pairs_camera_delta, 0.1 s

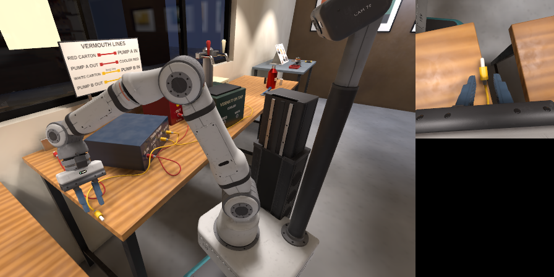R -343 198 597, 25 95 18, -66 30 -69, 31. Base. Camera 507, 0 -87 -49

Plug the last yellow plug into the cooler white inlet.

position x=+1 y=+2 z=+1 rotation rx=+0.0 ry=+0.0 rz=+0.0 | base forward=+0 left=+0 turn_left=+0.0
